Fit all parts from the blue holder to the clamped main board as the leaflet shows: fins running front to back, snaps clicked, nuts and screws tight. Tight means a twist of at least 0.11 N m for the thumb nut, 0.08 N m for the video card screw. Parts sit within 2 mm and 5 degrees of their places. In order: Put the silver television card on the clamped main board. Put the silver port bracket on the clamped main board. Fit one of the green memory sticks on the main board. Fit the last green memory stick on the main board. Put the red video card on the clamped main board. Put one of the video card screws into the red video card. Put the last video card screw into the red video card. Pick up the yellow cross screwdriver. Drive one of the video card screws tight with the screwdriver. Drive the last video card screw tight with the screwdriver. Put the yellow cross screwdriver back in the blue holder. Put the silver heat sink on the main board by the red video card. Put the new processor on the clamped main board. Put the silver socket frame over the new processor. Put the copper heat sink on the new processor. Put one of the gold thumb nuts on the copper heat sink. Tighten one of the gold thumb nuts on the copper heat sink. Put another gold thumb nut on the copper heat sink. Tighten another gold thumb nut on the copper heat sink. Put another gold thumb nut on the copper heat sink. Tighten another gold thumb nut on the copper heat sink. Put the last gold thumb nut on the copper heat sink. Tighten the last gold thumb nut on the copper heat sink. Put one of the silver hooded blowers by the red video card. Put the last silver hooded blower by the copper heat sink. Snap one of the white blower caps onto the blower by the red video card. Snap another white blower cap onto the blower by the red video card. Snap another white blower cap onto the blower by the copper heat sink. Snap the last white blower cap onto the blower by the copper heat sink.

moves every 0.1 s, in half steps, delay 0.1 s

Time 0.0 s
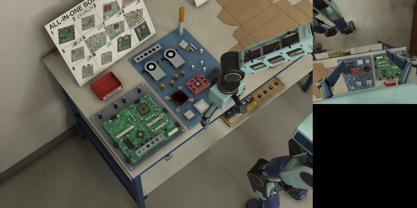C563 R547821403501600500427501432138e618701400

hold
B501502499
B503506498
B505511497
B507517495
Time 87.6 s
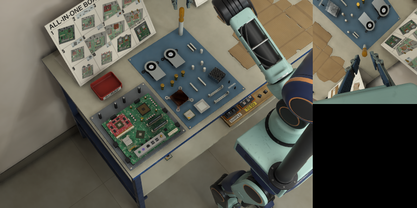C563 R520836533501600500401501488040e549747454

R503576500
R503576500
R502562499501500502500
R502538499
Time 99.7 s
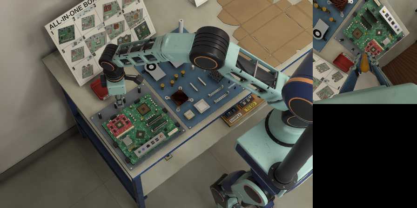C563 R459850431500600500522500402018e529733407

R500498500500394500500
R500500500500396500500
R500502500500394500500
R500500500500394500500e507502525
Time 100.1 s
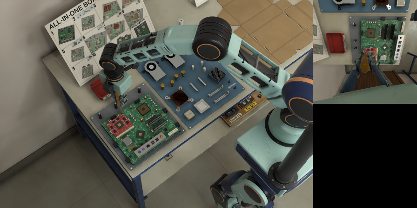C563 R459849431500600500585500448018e531733414

R500500500500394500500
R502500499501396502500
R503500500500396503500
R501500502498396501500
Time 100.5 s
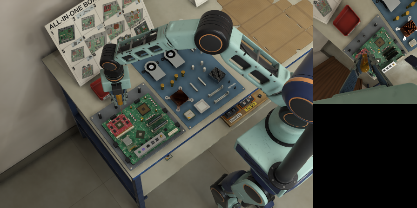C563 R459849431500600501596500526018e533734420

R500500500500396500500
R498500501500394500500
R500500500500402500500
R500500500500438500500
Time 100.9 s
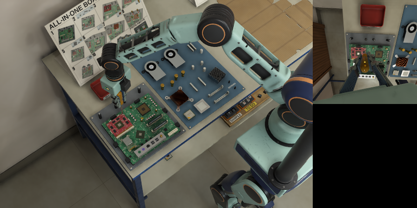C563 R459849432500600500548500587018e535736428

R499500498500480500500
hold
R500500500
R501500502500500500500
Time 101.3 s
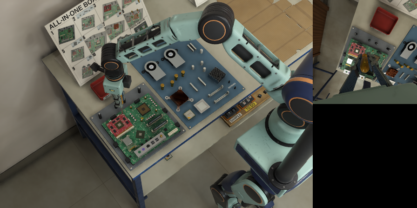C563 R459849431500600500522500597018e536737430

R501502502
R500506500
R500512500
R502512499501500502500
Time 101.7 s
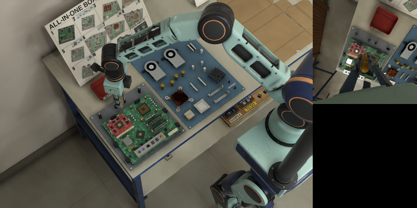C563 R459850432500600500522500597018e536737430

R502508499
R500506500500506500500
R498506501499544498500
R498506501499586498500e491492472
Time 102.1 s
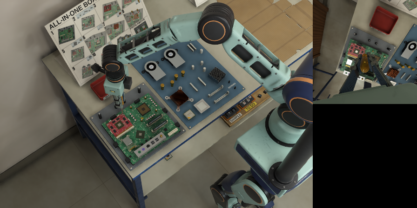C563 R459851432500600500528500596018e535738430

R500506500500606500500
R500506500500608500500
R500506500500606500500
R499506498500608500500
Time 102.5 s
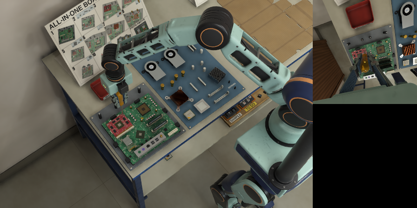C563 R460851432500600499587500549018e534736424

R498506497502606499500
R496506498502606499500
R498506501500608500500
R499506498501608502500e491496462
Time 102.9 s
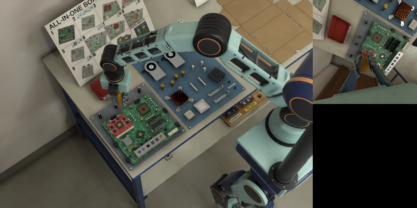C563 R460851431501600500596499472018e531734417

R500506500501610502500
R498506501500610500500
R498506501500606500500
R498506501500608500500
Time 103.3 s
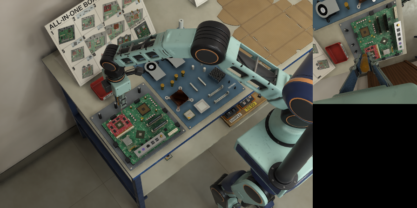C563 R460851431500600499545499411018e530734411

R500506500501610502500e488502459
R500506500501608502500
R497506500502606499500
R497506500502608499500
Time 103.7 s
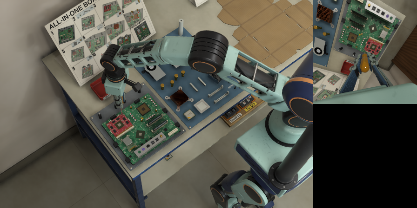C563 R460851431500600499467499406018e528734403

R500506500500608500500
R500506500501608502500
R500506497501608502500
R499506498500606500500
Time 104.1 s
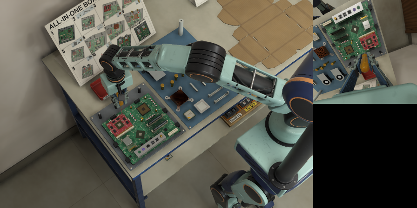C563 R460851431500600500409500459018e526736397

R499506498500608500500e489516463
R499506498500608500500
R499506498500608500500
R497506500500610500500
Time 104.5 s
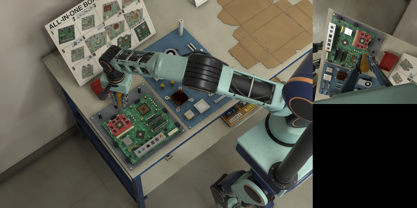C563 R460851431500600500407500537018e524739390

R496506498500610500500
R498506497501608502500e492520463
R499506498500606503500
R502506499500606503500
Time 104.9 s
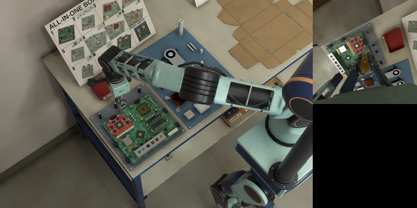C563 R460851431500600500463500593018e522743384

R499506498500608500500
R499504496500600500500e491526472
R499496496500564500500
R499488498500516500500
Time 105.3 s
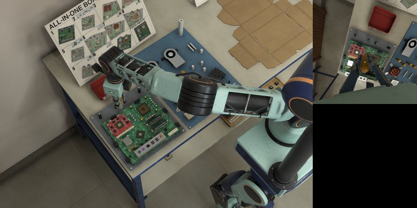C563 R460851431500600501536500593018e521746378

R500488503500460500500
R501496502500416500500
R501500502500400500500
R502498499502394499500
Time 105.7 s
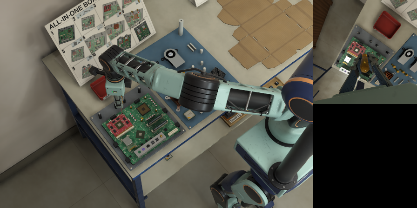C563 R460850431500600500498500600018e522744379

R499498498502394499500e506484521
R500500500502396499500
R501500502500396500500
R502500503500396500500
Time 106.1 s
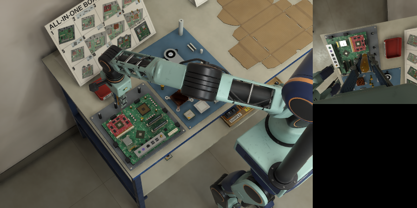C563 R460850431500600501426500568018e523740385

R501500502500394500500
R499500498502396499500
R499498498502396499500e506490524
R500498503500392500500
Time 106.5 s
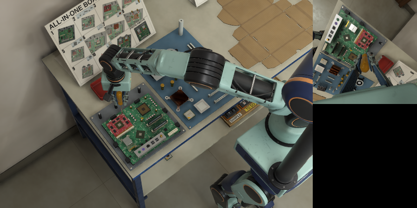C563 R460850431500600500400500494018e525736392

R501500502500394500500
R501500502500394500500
R497500500502396499500
R497500500502394499500e507496525
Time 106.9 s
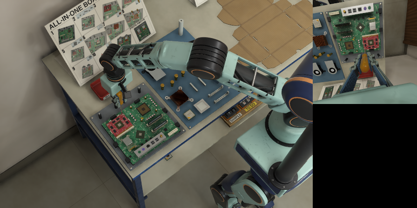C563 R460850431500600500436500423018e527734398

R501500502500394500500
R503500500500392500500
R501500502500394500500
R498500501500396500500
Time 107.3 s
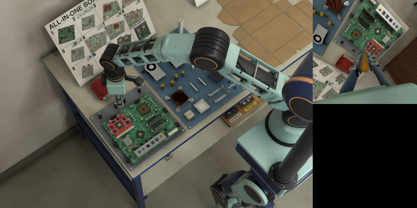C563 R460850431500600500511500401018e529733405

R498498501500394500500
R500498500500394500500e507500522
R502500499501392502500
R500500497501394502500
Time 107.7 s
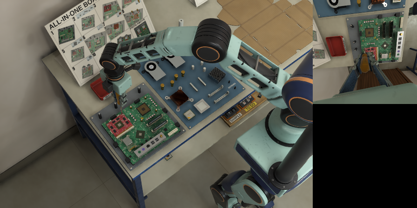C563 R460849432500600500580500440018e531733412

R500500500500396500500
R498500501500396500500
R500500500500394500500
R502500499501394502500
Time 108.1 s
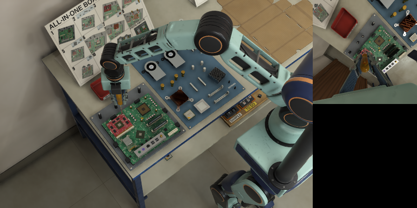C563 R459849432500600500599500516018e533734418

R502500499501396502500
R500500500500392500500
R500500500500392500500
R500500500500404500500
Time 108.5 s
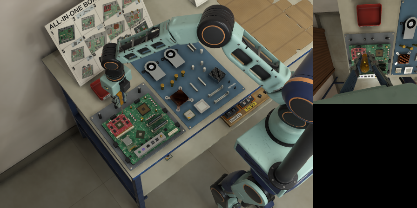C563 R459849432500600500556500583018e535735425

R500500497500440500500e503504510
R500500500500480500500
R500500500
hold
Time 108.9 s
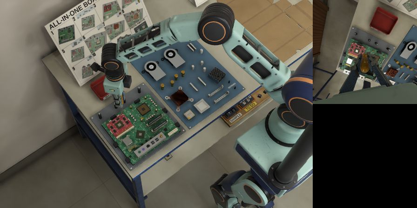C563 R459849432500600500522500597018e535736429

hold
R499504498
R497508500
R498512501
R500512500
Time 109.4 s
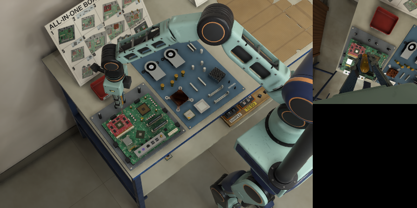C563 R459851432500600500523500597018e535737429

hold
R500506500500506500500
R503508500498544501500
R503508500498586501500
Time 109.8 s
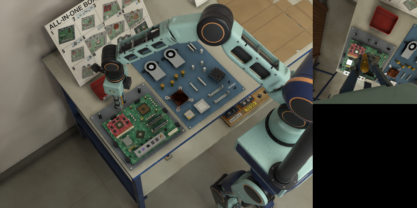C563 R459851432500600500529500596018e535737429

R500508497500604500500
R498508497500606497500
R499508498499606498500
R500508500498606501500
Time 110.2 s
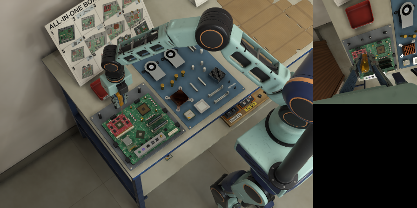C563 R459851432500600501587500550018e533735423

R500508500498610501500
R498508497500606500500e488498461
R498508497500606500500e487498460
R499508498498608501500e489498466
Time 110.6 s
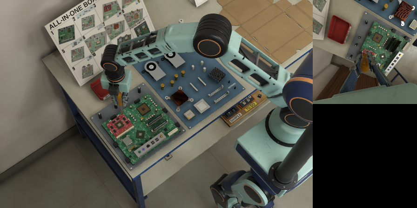C563 R460851432500600500596500472018e532734416

R497508500498610501500
R498508501499606498500
R502506499500608500500
R502506499500606500500
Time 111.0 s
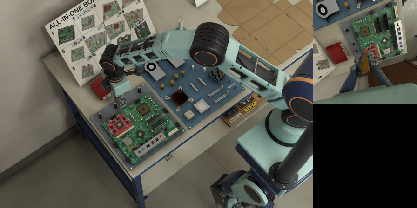C563 R459851432500600500545500411018e529734409

R502506499498606501500
R500506500497610500500
R500506497500608500500
R499506496500608500500e487512460
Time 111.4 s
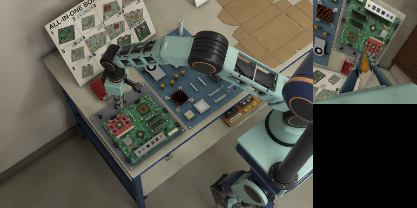C563 R460851432499600500466500406018e528734403

R500506497498606501500
R499506498498606501500
R500506500497610500500
R499506498497606500500
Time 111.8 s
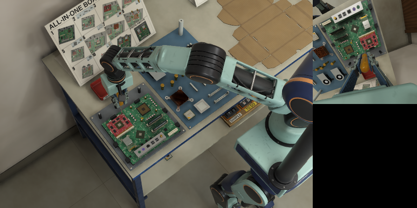C563 R460851431500600500409500459018e526736396

R499506496500608500500
R499506496500608500500e488518461
R498506497498608501500
R499506498498606501500
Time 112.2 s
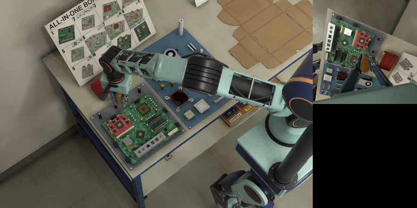C563 R460851431500600500408500538018e524739389

R499506498498606501500
R499506498498608501500
R498506497498610501500
R498506497498610501500e490526467
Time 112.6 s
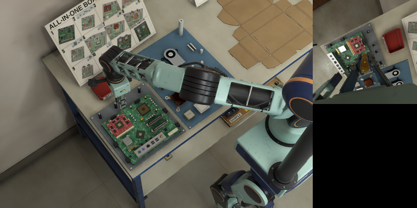C563 R460851431500600500463500593018e522742383

R498506497498608501500
R500506497498600501500
R502498499498562501500
R500490497500514500500
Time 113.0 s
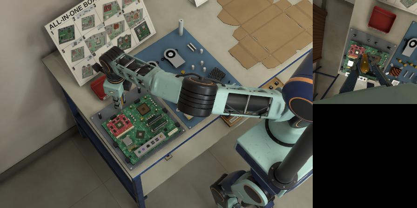C563 R460851431499600500536500593018e521747377

R499488498502460499500
R500494500502416499500
R500500503502398499500
R501500502500394500500e506484524
